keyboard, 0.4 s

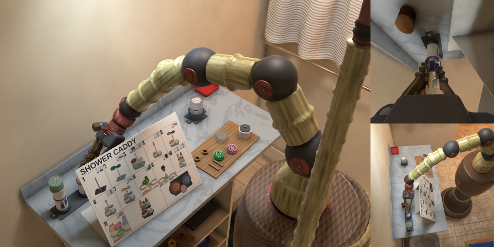R -343 1251 1115, -58 70 -41, 58 1 -81, 13. Base. Camera 1370, 0 68 74, 100 -1 0

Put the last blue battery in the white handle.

> f7 x13
